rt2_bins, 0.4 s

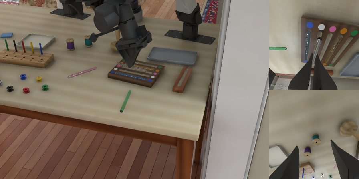R 261 -34 896, 8 5 -100, -4 100 5, 75. L 437 229 831, -1 35 -94, -100 -2 1, 8. Camera 1263 689 1366, -73 -39 -56, -46 89 -2

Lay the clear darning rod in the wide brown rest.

0 128 128 128 128 128 128 0 125 130 125 130 128 133 237
